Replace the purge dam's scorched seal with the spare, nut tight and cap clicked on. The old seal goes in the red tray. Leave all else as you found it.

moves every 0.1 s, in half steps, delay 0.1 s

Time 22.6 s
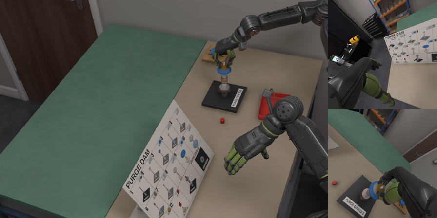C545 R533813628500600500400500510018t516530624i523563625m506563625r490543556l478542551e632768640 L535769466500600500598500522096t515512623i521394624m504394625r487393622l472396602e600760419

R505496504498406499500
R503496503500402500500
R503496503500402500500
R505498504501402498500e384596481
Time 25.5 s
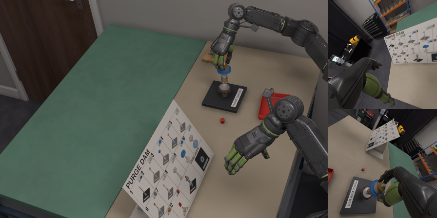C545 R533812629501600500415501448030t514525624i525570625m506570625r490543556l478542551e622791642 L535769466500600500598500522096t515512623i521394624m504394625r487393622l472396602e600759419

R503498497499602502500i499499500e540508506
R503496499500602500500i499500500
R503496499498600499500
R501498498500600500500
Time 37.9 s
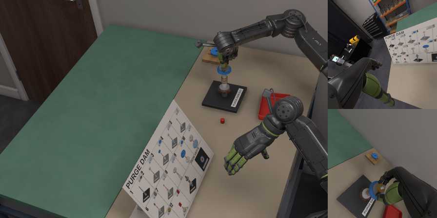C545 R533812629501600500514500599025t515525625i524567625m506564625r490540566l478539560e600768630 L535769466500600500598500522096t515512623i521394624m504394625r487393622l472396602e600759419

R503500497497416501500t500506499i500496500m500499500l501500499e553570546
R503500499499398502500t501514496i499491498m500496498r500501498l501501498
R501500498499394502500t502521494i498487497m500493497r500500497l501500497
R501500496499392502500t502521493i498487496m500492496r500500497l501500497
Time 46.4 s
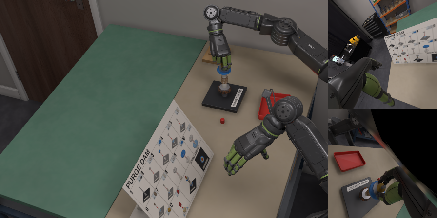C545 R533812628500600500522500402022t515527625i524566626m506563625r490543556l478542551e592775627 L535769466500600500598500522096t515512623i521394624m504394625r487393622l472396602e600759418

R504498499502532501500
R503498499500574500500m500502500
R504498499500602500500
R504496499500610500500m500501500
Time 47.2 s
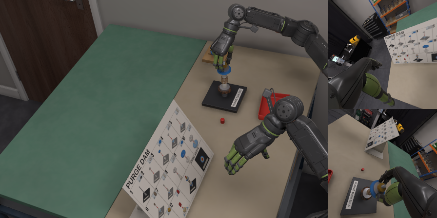C545 R533812628501600501412501453030t515524625i524571626m506568624r490543556l478542551e621795642 L535769466500600500598500522096t515512623i521394624m504394625r487393622l472396602e600759419

R503496499500612500500e516524501
R503496499500612500500
R501498498500612500500r500499501l500500501
R501498498500612500500m500501501r500499502l500500503
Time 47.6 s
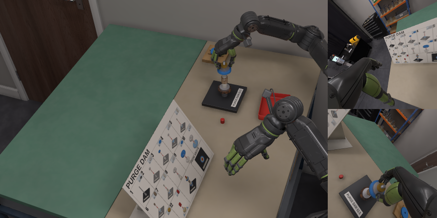C545 R533812628501600500406501534030t515524625i524570626m506568624r490543556l478542551e622796642 L535769466500600500598500522096t515512623i521394624m504394625r487393622l472396602e600759419

R501498498501610498500r501497503l501498504
R501498496501610498500r500498503
R503498499501612498500l501498502e427428471
R503500499499612497500r500500502
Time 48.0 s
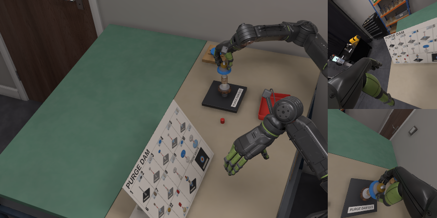C545 R533812628499600500460500592030t515524625i524570626m506568625r490540559l478540555e610784638 L535769466500600500598500522096t515512623i521394624m504394625r487393622l472396602e600759419

R503500497499604496500l500500501e431426458
R502502494499590496500e441420452
R503500497501580498500r500501501e453420450
R504498499500554500500
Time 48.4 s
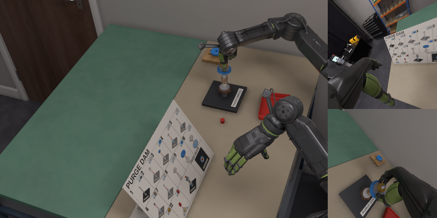C545 R533812628500600500522500598030t515524625i524570626m506568625r490540561l478540556e598768629 L535769466500600500598500522096t515512623i521394624m504394625r487393622l472396602e600759419

hold
R504498501498504499500
Rm500501500
R503498497500500500500
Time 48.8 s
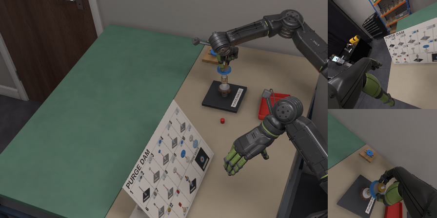C545 R533812629500600500538500592030t515524625i524570626m506568625r490541561l478540556e597766627 L535769466500600500598500522096t515512623i521394624m504394625r487393622l472396602e600759419

R501498496
hold
Rm500501501
Rt500506500i499493500m500497501r500499505l501499504
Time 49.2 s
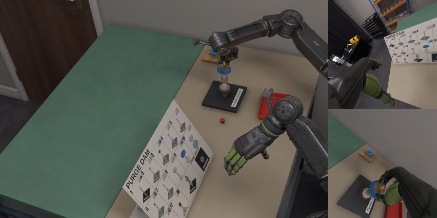C545 R533812628500600500538500592031t515524625i524570626m506569625r490541561l478540556e596766627 L535769466500600500598500522096t515512623i521394624m504394625r487393622l472396602e600759419

Rm500496501
R503498499500498500500t500506500i500493500m500495500
Rt500501500i500498499m500494500
R503500497500482500500m500495500
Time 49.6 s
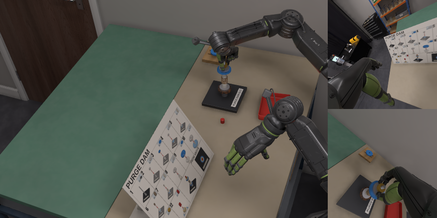C545 R533812629500600500537500593023t515528625i524566627m506564625r490540566l479539560e596766627 L535769466500600500598500522096t515512623i521394624m504394625r487393622l472396602e600759419

R503500497497440501500t501505498i499494498m500498499
R501500496497402501500t501514496i499489498m500496498r500500498l500500498e557564551
R503498499499388502500t501522493i498485496m500493496r500500497l500500497
R503498499499388502500t501522493i498483495m500490496l501500497
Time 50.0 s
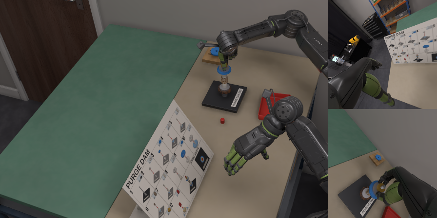C545 R533812629501600499478501598021t516529624i525566626m506563625r490540565l479539558e607777636 L535769466500600500598500522096t515512623i521394624m504394625r487393622l472396602e600759419

R503498499499388502500m499491497r500500497l501500497
R503498499499388502500t501522493r500500497
R503498497499388502500m500492497r500500497l500500498
R503498497499390502500i496484495r500500497l500500498
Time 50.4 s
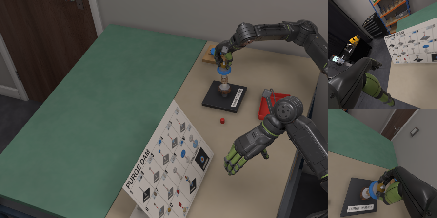C545 R533812628501600500413501549020t516529624i526565626m505562625r490540561l479539555e619795642 L535769466500600500598500522096t515512623i521394624m504394625r487393622l472396602e600759419

R504498499499390502500
R504498499499388502500m500492496r500501497l500501498
R503498497499388502500
R503498497499388502500
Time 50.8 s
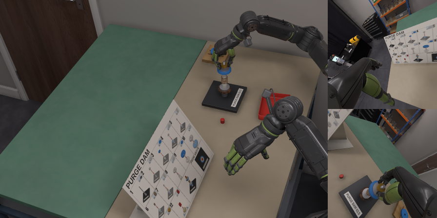C545 R533812628501600501405501470020t515529624i524566627m506562625r491541558l479540553e622797642 L535769466500600500598500522096t515512623i521394624m504394625r487393622l472396602e600759418

R505498497499388502500t501522493r499501499l500501499
R504498499500388500500
R504498499500388500500
R505498497501388503500t501521493r500501499l500501499
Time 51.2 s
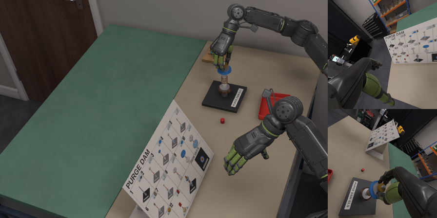C545 R533812628501600500449501414020t515530624i524566627m506563625r490541557l478541552e610783638 L535769466500600500598500522096t515512623i521394624m504394625r487393622l472396602e600759418

R505498497501390503500
R503498497499406502500
R503498497500448500500
R505498497500484500500
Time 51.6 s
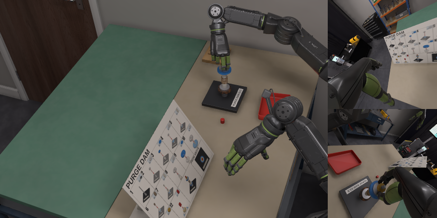C545 R533812628500600500520500402020t514529624i524566627m506563625r490542556l478542551e592775627 L535769466500600500598500522096t515512623i521394624m504394625r487393622l472396602e600759418

hold
hold
hold
R503498497502500501500t504522493r500501499
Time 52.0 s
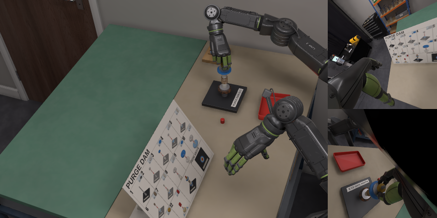C545 R533812628500600499521499402020t513529624i524565627m506563625r490542556l478542551e592775627 L535769466500600500598500522096t515512623i521394624m504394625r487393622l472396602e600759418

Rt502513496i498490497m500495498r500501500
R504498499t500502500i500498500m500499500r500499500
R504498499502502501500t500498500i500502500m500502500r500499500
Rt500497500i500504500m500504500
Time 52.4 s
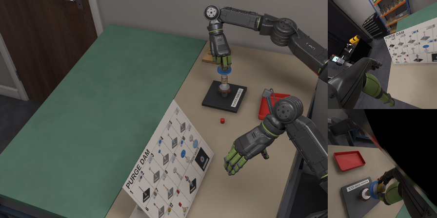C545 R533812628500600500522500402022t514528625i524565627m506563625r490542556l478542551e592775627 L535769466500600500598500522096t515512623i521394624m504394625r487393622l472396602e600759418

R504498499500520500500t500495500i500508500m500505500r500500502l500499501
R503498499500560500500t501496500i500504499m500506500r500500504
R504496499500596500500t501499500i499501499m500503500r500499507l501498505
R504496499500610500500i499498499l501499504
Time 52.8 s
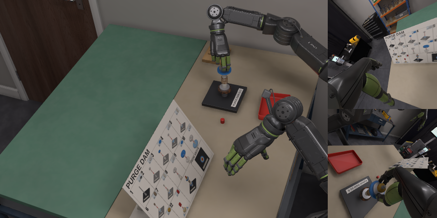C545 R533812628500600501492501400032t514523625i524571626m506570625r490542559l478541552e604780635 L535769466500600500598500522096t515512623i521394624m504394625r487393622l472396602e600759419

R503496499500612500500r500500503
R501496496500612500500r500500502l501499503
R501496496499612502500r500500502e560566515
R503496497499612502500l500499502
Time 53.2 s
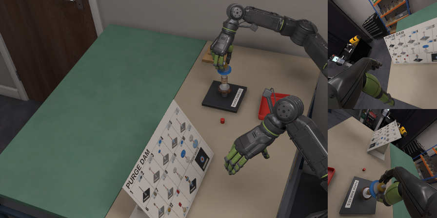C545 R533812628501600501421502439031t514524624i523570625m506570625r490541564l479539557e620794642 L535769466500600500598500522096t515512623i521394624m504394625r487393622l472396602e600760419

R503496499500612500500r500499502l500500502
R503496499500610500500e504510499 Le497498501
R501498498500612500500
R501496498500612500500
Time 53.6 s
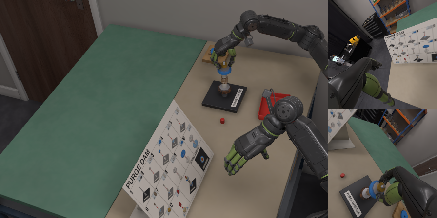C545 R533812628500600500401500517031t514524624i523570625m506570625r490540566l479539559e622797642 L535769466500600500598500522096t515512623i521394624m504394625r487393622l472396602e600759419

R501500496499612497500
R501498496501612498500
R503498499501612498500e432428475
R503498499501612498500
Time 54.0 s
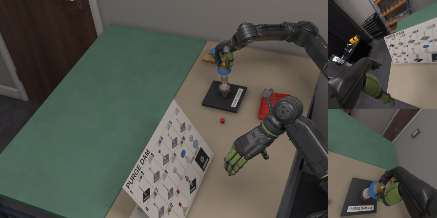C545 R533812628500600499455501589031t514524624i523570625m506570625r490540566l479539559e611785639 L535769466500600500598500522096t515512623i521394624m504394625r487393622l472396602e600760419

R503498499501608496500e429428459
R501502496499600496500e436418451
R503498497499590497500e448414446
R504496499501560498500t501500500
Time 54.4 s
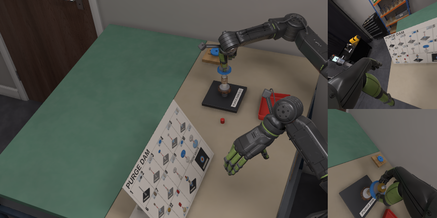C545 R533812628500600499520501598031t514524624i523570625m506570624r490540566l479539559e598768629 L535769466500600500598500522096t515512623i521394624m504394625r487393622l472396602e600760419

R504496499500524500500m500500501
hold
hold
hold
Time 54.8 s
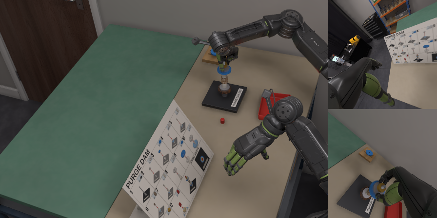C545 R533812629500600499538501592030t515524624i523570625m506569625r490540566l479539559e597766627 L535769466500600500598500522096t515512623i521394624m504394625r487393622l472396602e600759419

Rt500504500i500497500m500496500
R501496496t500505500i500495500m500495500
R501496498500498500500t500505500i500495500m500495500
R503498499t500505500i500499500m500495500
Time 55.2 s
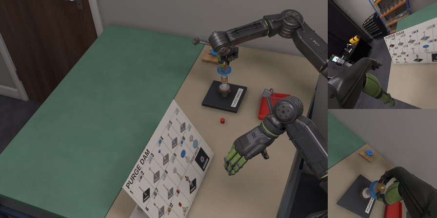C545 R533812628500600499538500593023t515528625i524567626m506565625r490540566l479539559e596766627 L535769466500600500598500522096t515512623i521394624m504394625r487393622l472396602e600760419

R503498499500498500500t500503499i500498499m500498499
R503498497500490500500t501509497i499495498m500496498r500501498l500501499
R503498499500452500500t501510497r500500497l500500498
R503498499499412502500t500511497i500494499m500494498l500500497e552556548
